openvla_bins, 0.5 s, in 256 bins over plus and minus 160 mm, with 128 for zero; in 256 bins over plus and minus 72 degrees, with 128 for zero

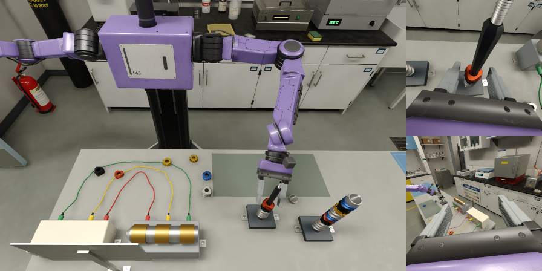R -713 -157 516, 74 56 -37, -66 51 -56, 94. L 205 202 654, -16 99 0, -98 -16 11, 54. Base. Camera 1562, 1 -64 -76

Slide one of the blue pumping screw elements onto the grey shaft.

128 128 128 128 128 128 255 139 108 159 132 113 110 148 128 128 128
